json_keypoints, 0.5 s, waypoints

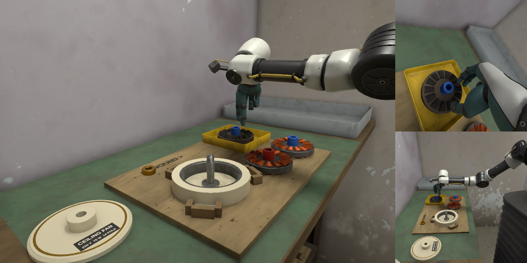R 451 -658 96, 0 0 -100, 35 -94 0, 43, tips 15 18 124, 24 76 125, 6 76 125, -10 40 66, -22 39 60. Base. Camera 231 122 295, 42 -86 -29, -90 -43 -3
{"arm": {"points": [450.8, -658.0, 216.0, 440.1, -628.5, 95.9, 461.9, -687.7, 96.0], "thumb": [15.2, 17.7, 124.2], "index": [23.9, 75.7, 125.2], "middle": [6.1, 76.0, 125.0], "ring": [-9.9, 39.8, 66.0], "little": [-21.6, 38.6, 59.8]}, "base": [0.0, 0.0, 0.000]}

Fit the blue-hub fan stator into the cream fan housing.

{"arm": {"points": [330.3, -638.8, 216.0, 342.5, -608.7, 96.2, 318.7, -667.6, 95.8], "thumb": [15.3, 17.3, 124.2], "index": [23.9, 75.8, 125.2], "middle": [6.1, 76.0, 124.9], "ring": [-10.0, 39.8, 66.0], "little": [-21.4, 38.6, 59.8]}, "base": [-0.2, -0.4, 0.000]}
